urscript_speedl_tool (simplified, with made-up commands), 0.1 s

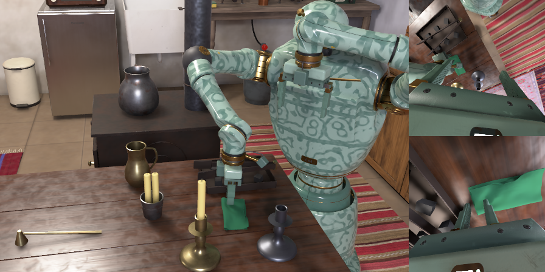R 94 763 1078, -2 100 -4, -2 -4 -100, 29. L 272 476 1091, 0 100 0, 83 0 -56, 110. Camera 776, 1 46 89, 100 -2 0

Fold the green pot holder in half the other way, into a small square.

right: speedl(in_tool([0.008, 0.023, 0.001, 0.00, 0.00, 0.00]), a=5)
right: rq_move(202)
left: speedl(in_tool([-0.001, 0.006, 0.000, 0.00, 0.00, 0.00]), a=5)
left: rq_move(0)
